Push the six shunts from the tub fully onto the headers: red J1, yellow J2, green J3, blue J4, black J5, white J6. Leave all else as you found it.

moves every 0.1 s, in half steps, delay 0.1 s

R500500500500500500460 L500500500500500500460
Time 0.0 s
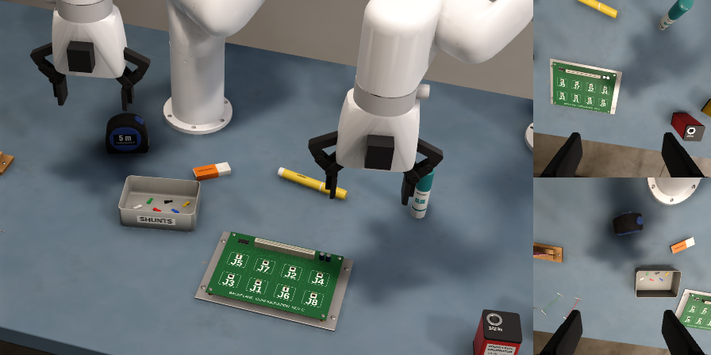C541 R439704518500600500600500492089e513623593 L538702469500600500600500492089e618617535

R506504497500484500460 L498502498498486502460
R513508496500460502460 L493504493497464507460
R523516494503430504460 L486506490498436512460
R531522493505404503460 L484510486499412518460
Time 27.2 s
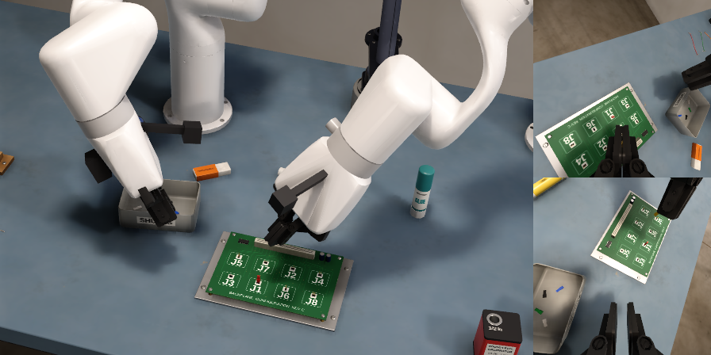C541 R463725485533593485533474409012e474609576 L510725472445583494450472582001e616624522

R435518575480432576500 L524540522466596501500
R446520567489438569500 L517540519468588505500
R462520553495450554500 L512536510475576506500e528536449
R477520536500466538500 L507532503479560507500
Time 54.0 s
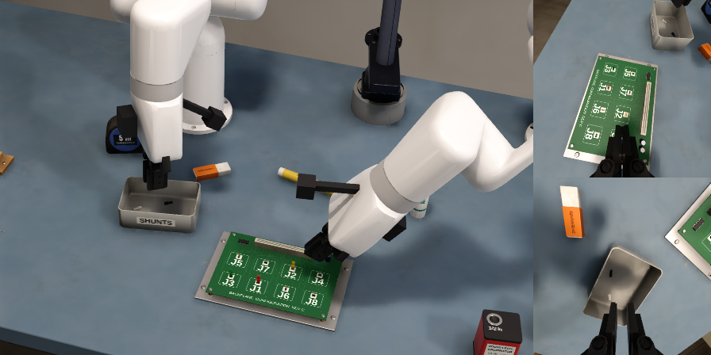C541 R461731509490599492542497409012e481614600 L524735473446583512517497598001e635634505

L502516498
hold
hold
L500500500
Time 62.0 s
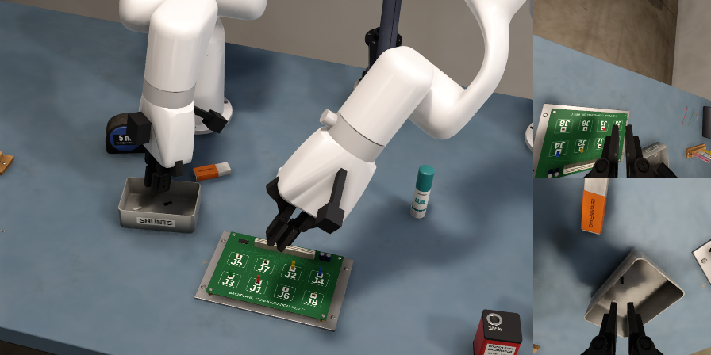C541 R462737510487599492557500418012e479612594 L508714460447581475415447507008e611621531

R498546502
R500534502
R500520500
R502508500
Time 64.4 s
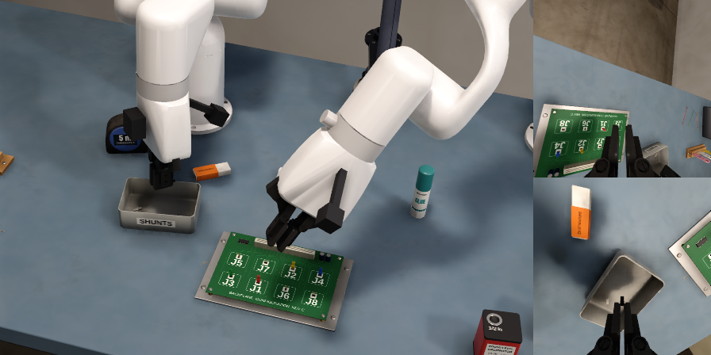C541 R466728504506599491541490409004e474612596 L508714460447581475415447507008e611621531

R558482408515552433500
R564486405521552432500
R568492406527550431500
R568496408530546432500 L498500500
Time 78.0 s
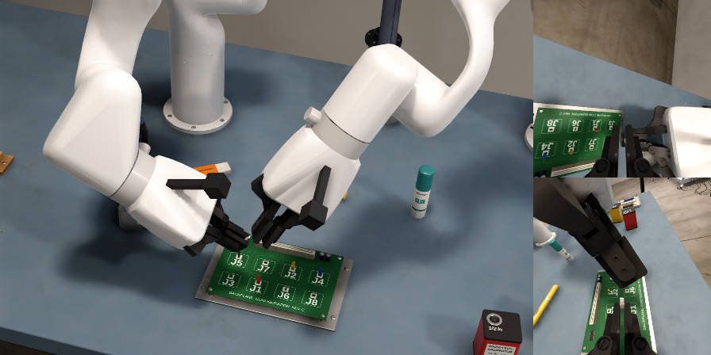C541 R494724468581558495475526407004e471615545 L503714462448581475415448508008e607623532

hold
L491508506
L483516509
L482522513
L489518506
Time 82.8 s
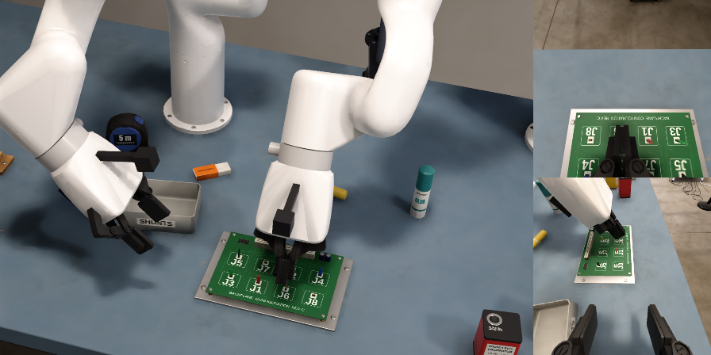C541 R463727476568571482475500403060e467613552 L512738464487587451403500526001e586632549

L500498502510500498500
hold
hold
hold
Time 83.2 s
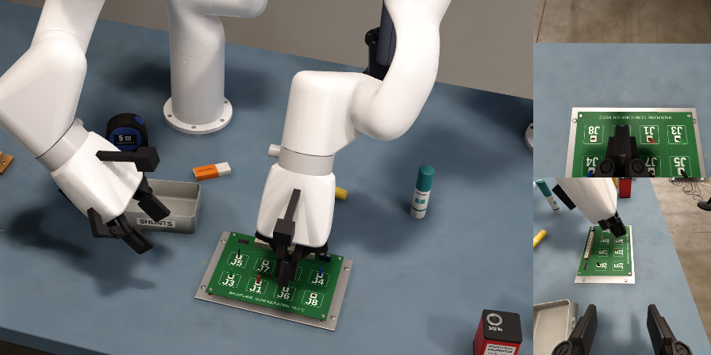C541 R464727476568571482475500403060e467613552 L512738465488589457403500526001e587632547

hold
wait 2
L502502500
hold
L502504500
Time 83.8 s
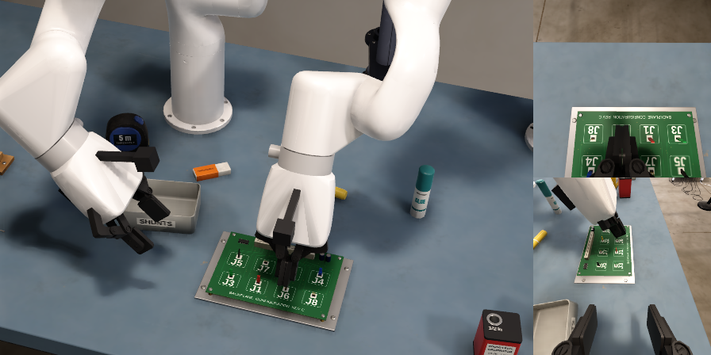C541 R464727476568571482475500403060e467613552 L512738465488589457403500526001e587632547

hold
L500504500
L500504500
L500506500
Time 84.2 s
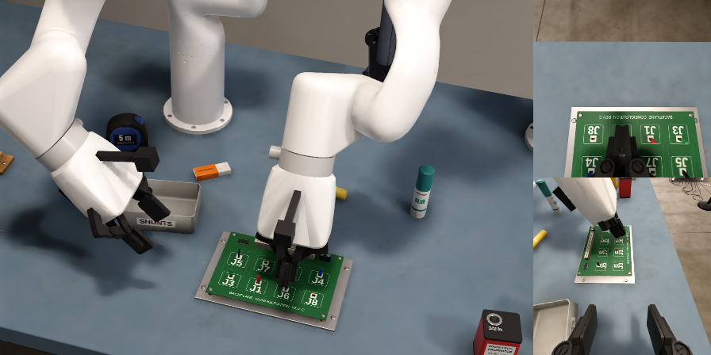C541 R464727476568571482475500403060e467613552 L512739465488589457403500526001e587632547

L502508500
hold
hold
hold
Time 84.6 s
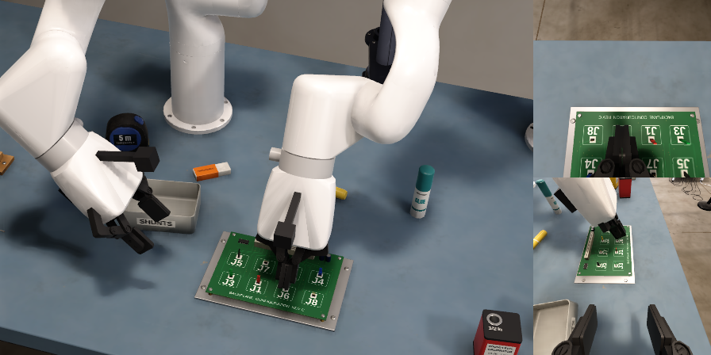C541 R464727476568571482475500403060e467613552 L512739465488589457403500526001e586632547

L502504500
L500506500
L502510502
L502512502
hold
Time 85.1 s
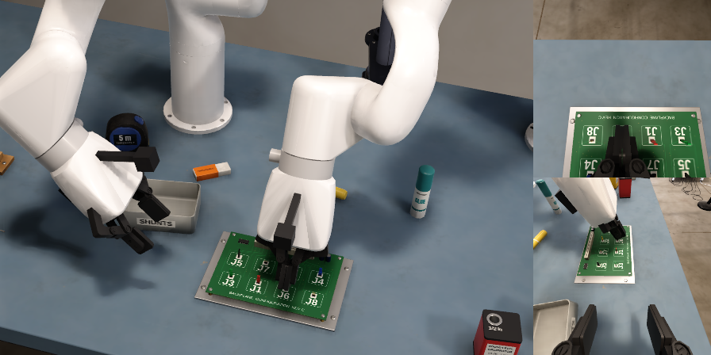C541 R464727476568571482475500403060e467613552 L512740465488589457403499526001e586633547

hold
L500506500502500498510
L500504500502500498506
L500502500
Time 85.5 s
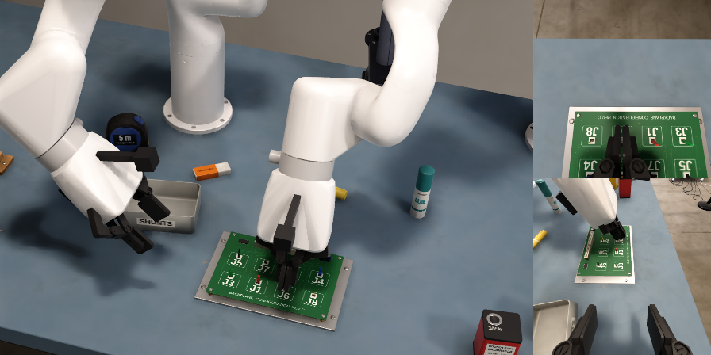C541 R464727476568571482475500403060e467613552 L513741465489590457403501526009e586633546

hold
hold
L500498500
hold
L500496500
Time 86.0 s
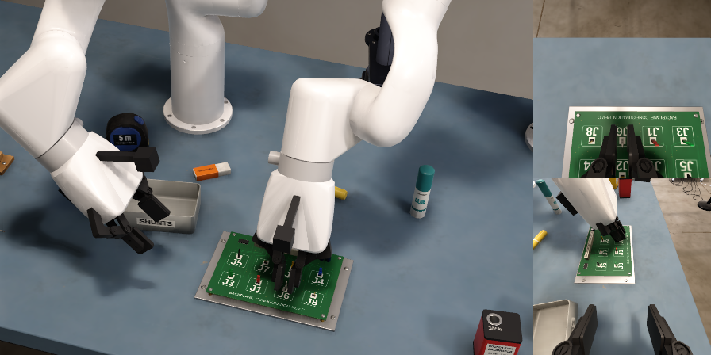C541 R464727476568571482475500403060e467613552 L512740465489590457403500526012e586633546

L500486500
L500468500498500500518
L504442497
L514426498500500500540
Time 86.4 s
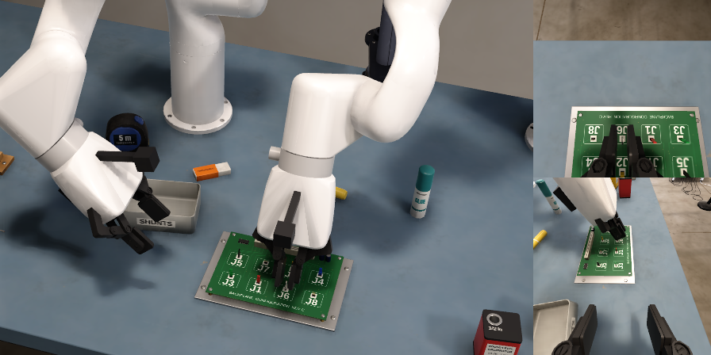C541 R464727476568571482475500403060e467613552 L513735465489589456403500526013e588630548

L533404491500500500540
L550398486502500500540
L562406482502500500533
L562424484
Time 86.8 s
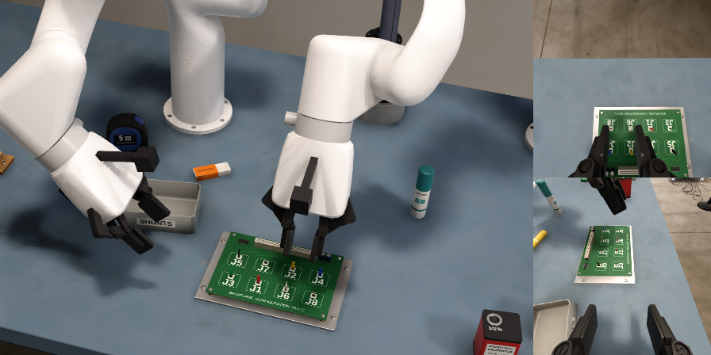C541 R463727476568571482475500403060e466613552 L521715462488589457403499526044e602620549

L551448488
L535464490
L516486497
hold
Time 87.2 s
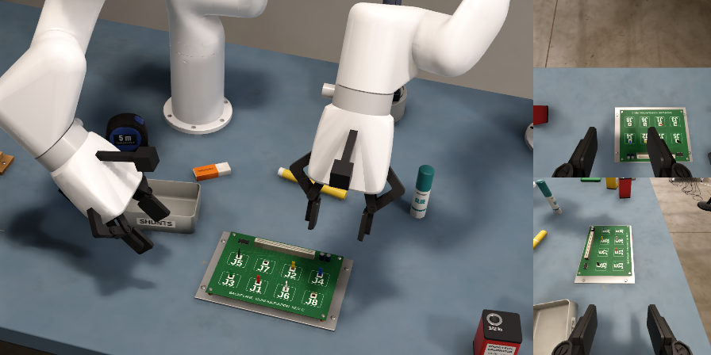C541 R464727476568571482475500403060e466613552 L529708461488590457404500526060e610616550

hold
L500500500
hold
hold
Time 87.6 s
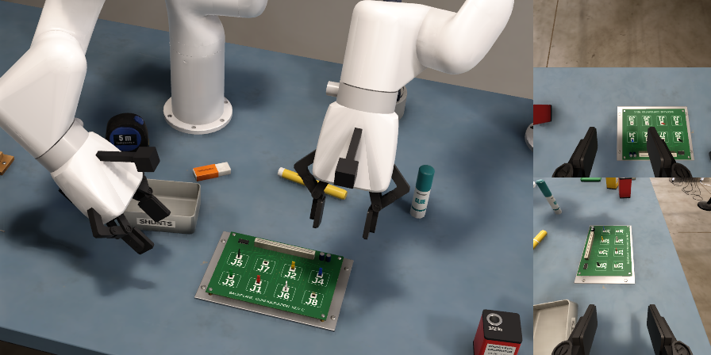C541 R464727476568571482475500403060e467613552 L529707460488590457404500526060e610616550

hold
hold
hold
hold
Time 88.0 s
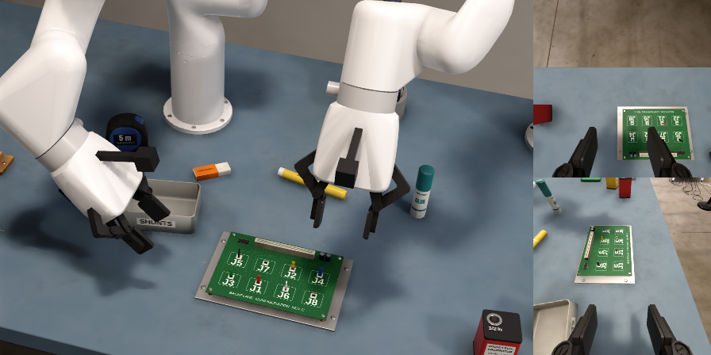C541 R464727476568571482475500403060e467613552 L529707460488590457403500526060e610616550

done
